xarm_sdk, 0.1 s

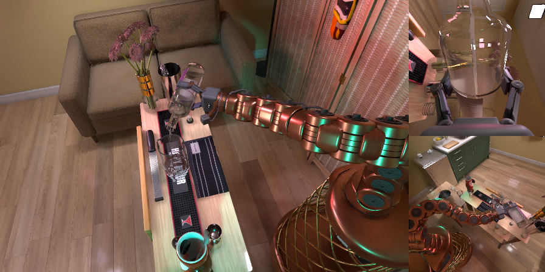R 636 -376 1164, 85 -53 0, 0 -1 100, 74. Camera 672 321 1780, -9 -62 -78, -98 21 -6
arm.set_servo_cartesian([636.3, -376.1, 1164.1, 90.0, -0.4, 58.0])
arm.set_gripper_position(652)

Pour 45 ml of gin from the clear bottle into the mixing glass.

arm.set_servo_cartesian([636.0, -375.9, 1165.8, 89.9, 0.1, 58.0])
arm.set_gripper_position(567)
